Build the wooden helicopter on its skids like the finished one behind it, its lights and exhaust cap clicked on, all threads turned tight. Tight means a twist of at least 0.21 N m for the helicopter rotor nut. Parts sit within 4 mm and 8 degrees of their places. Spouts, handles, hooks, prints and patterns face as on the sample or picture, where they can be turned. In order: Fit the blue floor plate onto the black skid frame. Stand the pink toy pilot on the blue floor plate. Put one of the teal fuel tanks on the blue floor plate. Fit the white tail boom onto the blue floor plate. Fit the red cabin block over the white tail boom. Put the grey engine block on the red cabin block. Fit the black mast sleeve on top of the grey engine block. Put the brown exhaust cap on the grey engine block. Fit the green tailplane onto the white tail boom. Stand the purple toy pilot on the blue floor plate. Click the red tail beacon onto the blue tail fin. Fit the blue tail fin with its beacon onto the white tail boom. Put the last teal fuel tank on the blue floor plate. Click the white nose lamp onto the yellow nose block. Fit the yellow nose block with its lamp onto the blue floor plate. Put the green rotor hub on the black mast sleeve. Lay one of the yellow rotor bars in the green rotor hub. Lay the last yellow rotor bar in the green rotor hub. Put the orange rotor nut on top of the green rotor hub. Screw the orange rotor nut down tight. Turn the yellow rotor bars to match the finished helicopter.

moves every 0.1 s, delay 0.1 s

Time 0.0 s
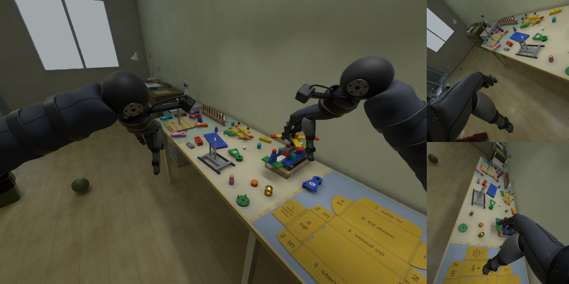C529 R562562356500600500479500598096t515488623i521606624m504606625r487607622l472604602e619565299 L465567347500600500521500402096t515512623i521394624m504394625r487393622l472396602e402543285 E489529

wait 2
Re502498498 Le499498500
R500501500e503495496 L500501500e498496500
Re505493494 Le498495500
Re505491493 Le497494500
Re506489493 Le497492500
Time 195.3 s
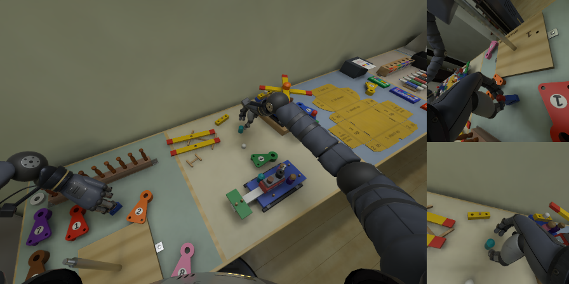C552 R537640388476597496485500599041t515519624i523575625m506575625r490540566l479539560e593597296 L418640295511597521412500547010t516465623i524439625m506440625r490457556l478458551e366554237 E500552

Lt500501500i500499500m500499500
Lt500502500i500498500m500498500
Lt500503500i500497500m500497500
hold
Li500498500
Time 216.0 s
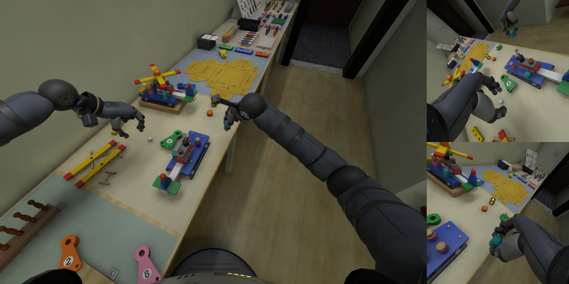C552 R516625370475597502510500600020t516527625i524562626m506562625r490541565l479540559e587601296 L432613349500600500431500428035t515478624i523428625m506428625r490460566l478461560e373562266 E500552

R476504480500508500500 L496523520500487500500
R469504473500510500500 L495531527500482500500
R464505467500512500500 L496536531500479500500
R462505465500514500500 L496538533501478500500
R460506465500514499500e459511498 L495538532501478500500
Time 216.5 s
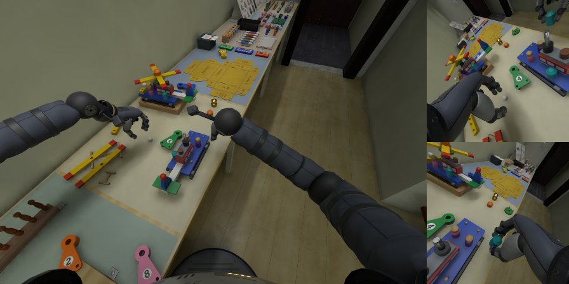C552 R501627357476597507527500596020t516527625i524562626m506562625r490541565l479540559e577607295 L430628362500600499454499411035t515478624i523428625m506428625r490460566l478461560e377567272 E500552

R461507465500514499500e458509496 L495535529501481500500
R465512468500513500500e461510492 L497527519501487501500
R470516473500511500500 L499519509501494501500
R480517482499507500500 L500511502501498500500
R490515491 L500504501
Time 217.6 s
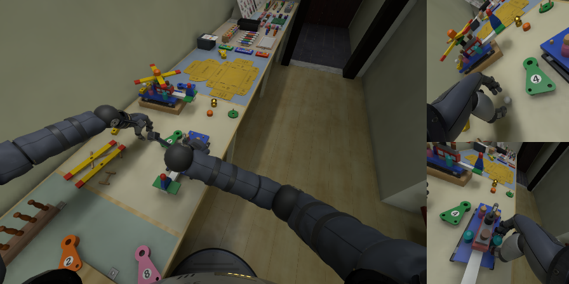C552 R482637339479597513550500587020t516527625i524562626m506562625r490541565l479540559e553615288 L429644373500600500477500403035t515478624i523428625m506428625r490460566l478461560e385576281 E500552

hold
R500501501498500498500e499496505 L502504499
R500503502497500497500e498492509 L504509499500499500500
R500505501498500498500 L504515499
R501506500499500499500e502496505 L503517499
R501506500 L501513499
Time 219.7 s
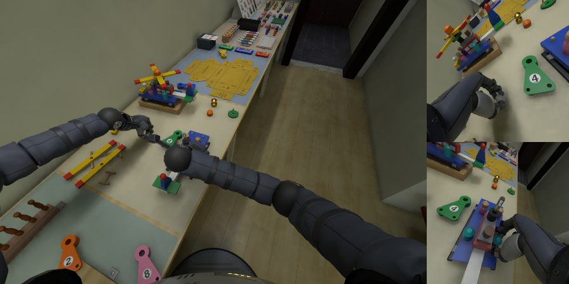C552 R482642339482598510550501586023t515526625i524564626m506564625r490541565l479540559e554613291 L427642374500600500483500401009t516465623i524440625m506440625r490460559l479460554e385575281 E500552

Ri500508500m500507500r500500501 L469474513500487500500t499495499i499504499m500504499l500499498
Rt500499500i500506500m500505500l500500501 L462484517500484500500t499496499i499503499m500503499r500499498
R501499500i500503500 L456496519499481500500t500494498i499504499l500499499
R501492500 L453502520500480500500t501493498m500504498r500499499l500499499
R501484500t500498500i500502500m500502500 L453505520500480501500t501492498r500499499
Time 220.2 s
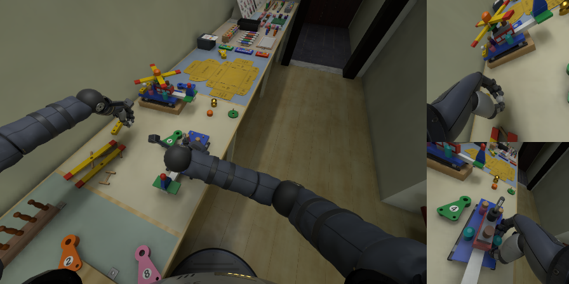C552 R482641339482598510550501586034t515522625i524571626m506571626r490541566l479540559e554612291 L406634382500600499512499401012t515467624i524440625m506440625r490458557l478459551e385572283 E500552

R504477501500497500500t500490500i500511500m500511500 L457511518500482501500t501489497i499505498m500505498e513502514
R512475502500494499500t500486500i500514500m500514500 L463516516500484501500t501488496i499506498r499499499e515503515
R526482504500487497500 L475517511500489501500m500506498
R539490506500480496500t500494499e552492505 L488515506501495501500t501488496
R548494507501476496500e565488501 L496509502501498501500m499506497
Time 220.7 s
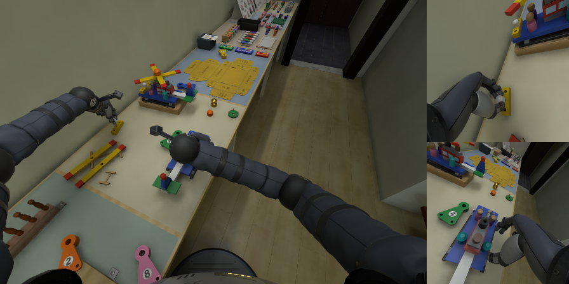C552 R488631340483598508541500591059t515510625i524584626m506584626r490541566l479540559e560610294 L388640389500600498538498408011t515466624i524440625m507440625r490457556l478458551e391574289 E500552

R551495507501474496500e569486495
R551495507500474496500e568483490
R551494508500474496500e565477486 L500500500
R551495508500474496500e561474482 Lt501487496i498507498m500506498
R552495507501474495500e556471479 Lm500507497
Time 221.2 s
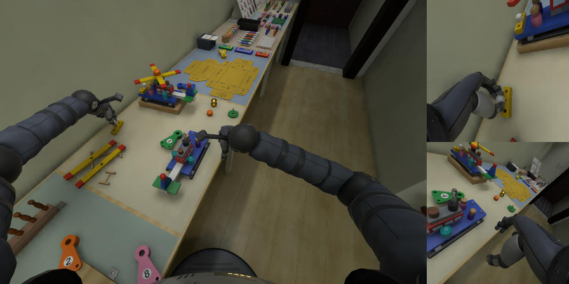C552 R514629344488599502494497600062t515508624i524585626m506585626r490541566l479540559e596601291 L386642390499600499540499408011t515466623i524440625m506440624r489457556l478458551e392575290 E500552

R552495507501473495500
R551495507500473496500
R548495507500476496500
R542496507501478496500
R532497505501483497500 Lt501488496m500506497
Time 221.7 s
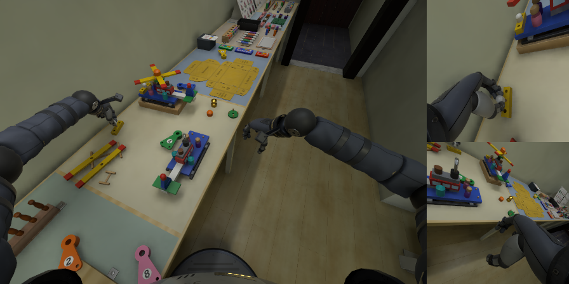C552 R542626348497600500448499585062t515508624i524585626m506585626r490541566l479540559e621585280 L386643390499600499540499408011t515466623i523440625m506441624r489457556l478458551e392575290 E500552

R521498503500489498500
R510499501500494499500
R504500500
hold
hold
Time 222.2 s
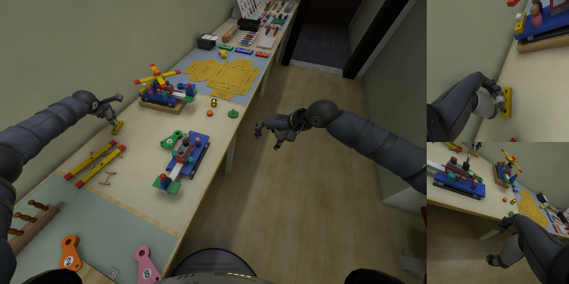C552 R553625350500600501433500574062t515508624i524585626m506585626r490541566l479540559e626580277 L386643390499600499540499408011t515466623i523440625m506441624r489457556l478458551e392575290 E500552

hold
L500503501501500499500
L500506501501500498500
L501507501
L501506501
L500506500
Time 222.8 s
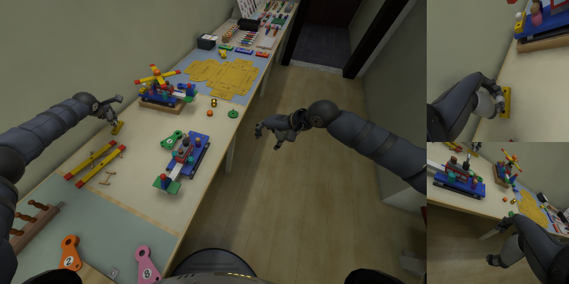C552 R553625350500600500433500574062t515508624i524585626m506585626r490541566l479540559e626580277 L387645391501600500540499408011t515466623i523440625m506441624r489457556l478458551e393576290 E500552

L499506499
L500504499
hold
hold
L500500500
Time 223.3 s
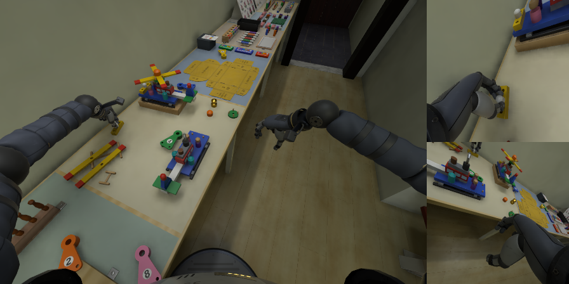C552 R553625350500600500433500574062t515508624i524585626m506585626r490541566l479540559e626580277 L387647390501600500540499408011t515466623i523440625m506441624r489457556l478458551e394577290 E500552

Lt500491497i499506498m500504499
Lt500497499i500502499m500501499
Lt500501500i500499500m500499500
Lt500502500i500497500m500498500
Lt500503500i500496500m500497500
Lm500497500
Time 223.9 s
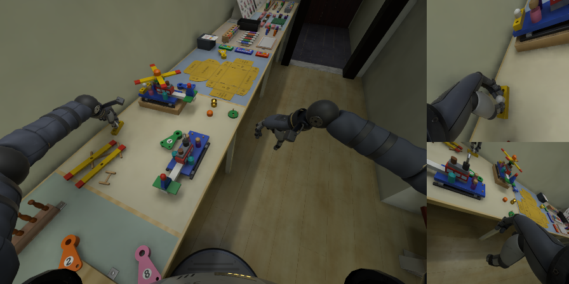C552 R553625350500600500433500574062t515508624i524585626m506585626r490541566l479540559e626580277 L387647390501600500540499408014t515468624i523439625m506439624r489457556l478458551e394577290 E500552

Li500497500r500500501l500500501
Lt501502500i500498500m500497500r500501504l501502504
L500499500m501498501r501503505l500501503
L499495500t500502501i500499500m501498501r500502506l500501504
L499491500r500500504
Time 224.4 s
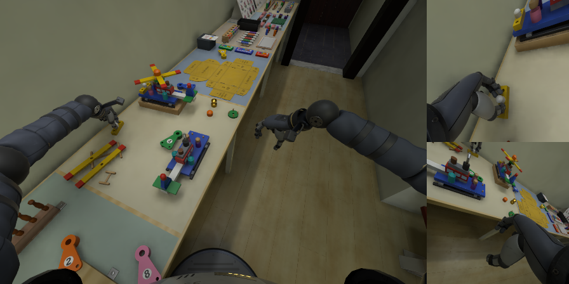C552 R553625350500600500433500574062t515508624i524585626m506585626r490541566l479540559e626580277 L387647390501600500540499408022t515472624i523434625m506434625r490459560l478460554e394577290 E500552

L499489499r500500504
L499490499500500501500r500500502l501500502
L499493500r500500502
L500498500r500500502
Ll500500501
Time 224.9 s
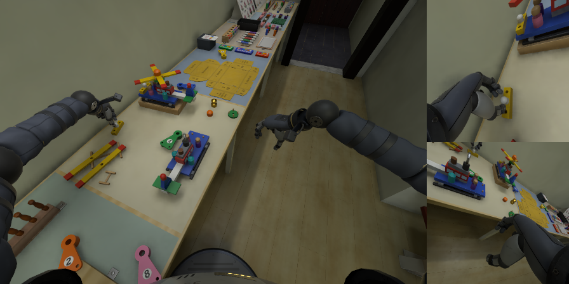C552 R553625350500600500433500574062t515508624i524585626m506585626r490541566l479540559e626580277 L386642390500600500540500408024t515473625i523434625m507434625r490460564l478460557e392576290 E500552

Lt500495500i500503500m500504500l501501502
Lt500494500i500504500m500505500
Lm500505500
Lt500495500i500504500m500505500
Lt500495500i500504500m500505500
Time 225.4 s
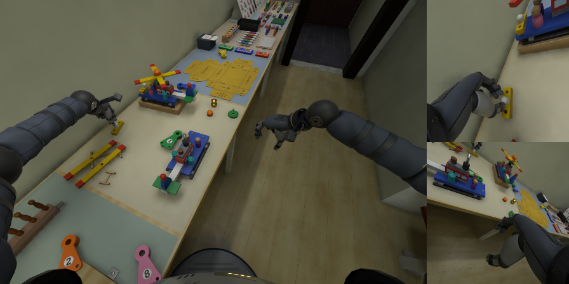C552 R553625350500600500433500574062t515508624i524585626m506585626r490541566l479540559e626580277 L386642390500600500540500408013t515467625i523438625m507440625r490460566l479461559e392575289 E500552

Li500504500
Li500504500
Lt501493497i500503499m500504498r500500499
Lt500499500i500502500m500501500r500500499
L500502500t500501500r500501500
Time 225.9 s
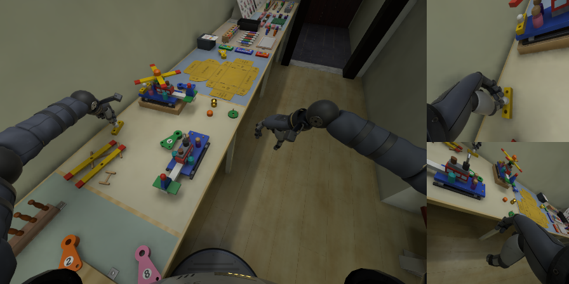C552 R553625350500600500433500574062t515508624i524585626m506585626r490541566l479540559e626580277 L386642390500600500540500408000t516460623i523444625m507445624r490460566l479461559e392576289 E500552

L500506500r500500501
L500508500m500499500
L500508500
L500510499
L500513499500500500500
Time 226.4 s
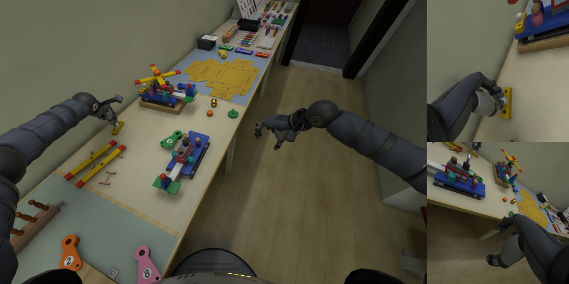C552 R553625350500600501433499574062t515508624i524585626m506585626r490541566l479540559e626580277 L386644391500600501540500408003t515462624i523444625m506444625r490460567l479461559e393577291 E500552

L500516499
L499517499t501497500i500501500m500501500r500500499
L500517499t502491498i500504499m500504499r500500497l500500498
Lt502485495i499506498m499507497
Lt502485494i499506497r500500497l500500497
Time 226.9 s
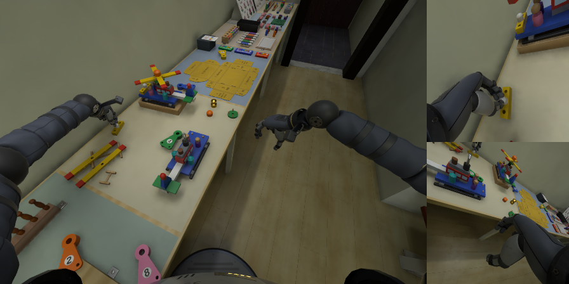C552 R552625351500600501433499574062t515508624i524585626m506585626r490541566l479540559e626580278 L385645392500600502540502408002t514462624i524445625m506444625r490460565l479461558e393577291 E500552

Lt502487495i499505498m499506497r500500497
L499518500t502489497i499504499r500500497l501499498
L499520500t503486495i498506498m500507497r500500497l501499498
L499523499t503482493i498507497m500509496r500500497l500499498
L499527499t503483493m500508496l500500498
L499529499t503484494r500499497l500500498
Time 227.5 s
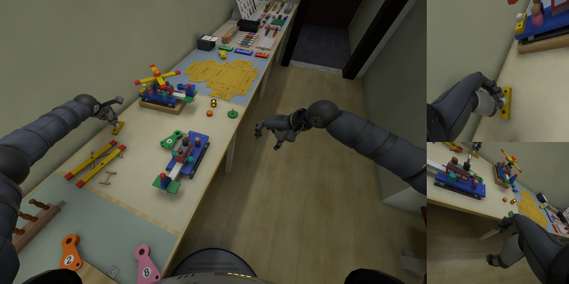C552 R552625351500600501433499574062t515508624i524585626m506585626r490541566l479540559e625580278 L385645392500600502540502408001t514461623i523445625m506444625r490460560l479460554e393578292 E500552

L499530498t504481493i498508497m500509496l500499498
Lt504477491i498510496m500511495
Lt505475489i498511495m500512494r500499499l500499499
Ll500499499
L500528499i498511496r499499499
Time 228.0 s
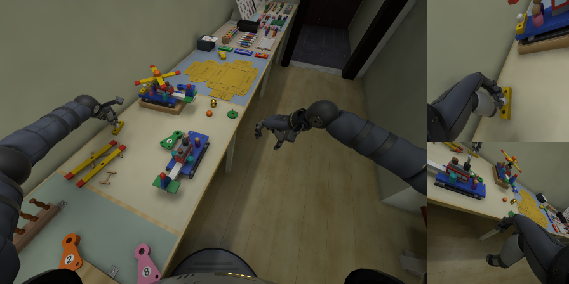C552 R552625351500600501433499574062t515508624i524585626m506585626r490541566l479540559e625580279 L385645393500600503540503409001t514461623i524446624m506444624r490459557l478458552e393578293 E500552

L500523499i497511496r499499499
L500516499t504476490
L500509499t504477491i497510496m499511495r500499499
L500504499t504479492i497509496
L500503499t503489496i499503498m499505497r500500502l501501501
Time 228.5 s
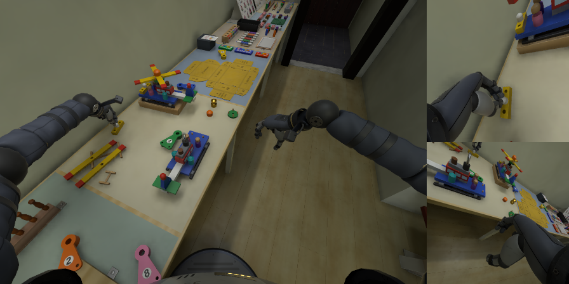C552 R553625350500600501433500574062t515508624i524585626m506585626r490541566l479540559e626580277 L386644391500600501540501408000t514459623i523445625m506444625r490457556l478458551e393577290 E500552

Lt502507500i500492500m500493499r500502507l501502505
Lt501519502i501484501m500484501r500502506
Lt501523502i501483501m500482502r500501507
Lt500520502i500487501m500489501l500500502
Lt500507500i500496500r500500502
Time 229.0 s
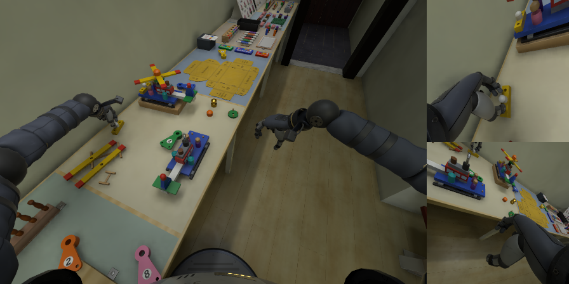C552 R553625350500600500433500574062t515508624i524585626m506585626r490541566l479540559e626580276 L386645390500600500540500408036t515479624i524427625m506428625r490460564l479460556e393577289 E500552

Lt500501500r500500502l500500502
Lt500498500
Lr500500501
Lt500499500l500501501
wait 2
L502501500500499500500l501500501
L504503501
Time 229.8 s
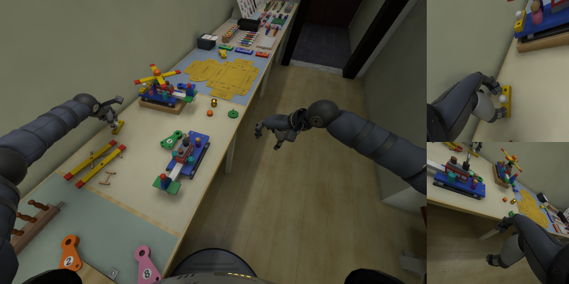C552 R553625350500600500433500574062t515508624i524585626m506585626r490541566l479540559e626580277 L386645390500600500540500408037t515479624i524427625m506427625r490460566l478461559e393577290 E500552

L504505501
L501505500
hold
L500501500
Lt500496500i500504500m500504500
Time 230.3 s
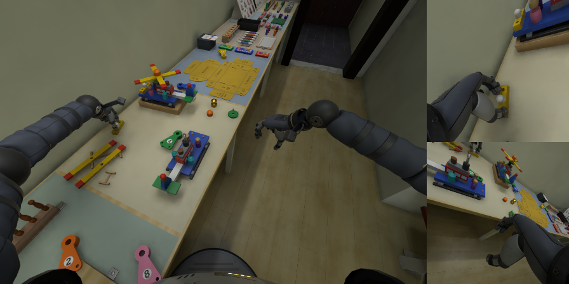C552 R553625350500600500433500574062t515508624i524585626m506585626r490541566l479540559e626580277 L387647391500600500541500409037t515479624i524427625m506427625r490460566l479461560e394578290 E500552

Lt500488500i500512500m500512500
Li500512500m500512500
Lt500494499i499503499m500503499
Lt502481494i498509497m500508496r500500498l500500498
Lt500499500i500502500m500502500r500500499l500501500
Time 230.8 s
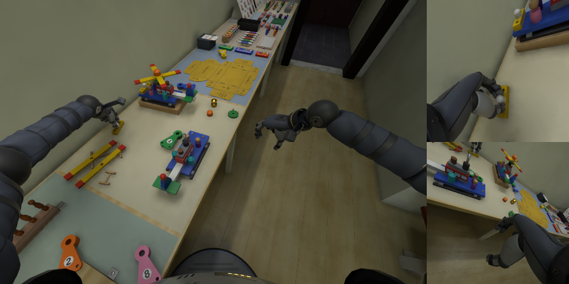C552 R553625350500600500433500574062t515508624i524585626m506585626r490541566l479540559e626580277 L387647391500600500541500409016t515469624i524438625m506438625r490460566l479461560e394578290 E500552

Lt501486496i499510498m500509498r500500498l500500499
Lt503472487i498517494m499516493r500500497l500500498
Lt505464481i497519492m499517491l501500497
Lt503471486i497515494m499513493r500500497l501500497
Lt503475489i497514495m499513494r500500497
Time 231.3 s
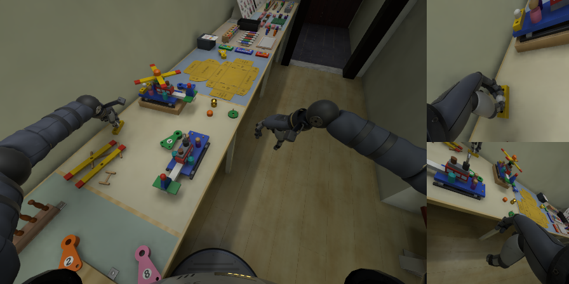C552 R553625350500600500433500574062t515508624i524585626m506585626r490541566l479540559e626580277 L387647391500600500541500409009t516465623i525441625m507440625r490460562l479461556e394578290 E500552

Lt502480492i497512496m499511495l500500498
Lt501485495i498509497m499509497r500500497l500500498
L500499499t501491497i498506498m500506498l500499498
L501493499t501494499i498505499m500504499r500499497l500499498
L502485498t501496499i499504499m500503499l500499498
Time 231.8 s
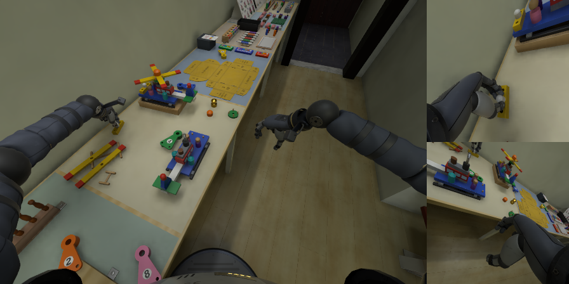C552 R553625350500600500433500574062t515508624i524585626m506585626r490541566l479540559e626580277 L387647390500600500541500409011t515466624i524440625m506440625r490460559l479460553e394578290 E500552

L507475493500504500500t500496499i499503499m500502499r500499499l500499499
L513468485500508500500t500496499i499502499r499498500l500499500e477482484
L518465479500511500500t500497499r499499501l500500501
L522465475499513500500t501493498i499503499
L527470471499516500500t501490497i499505499m500504499
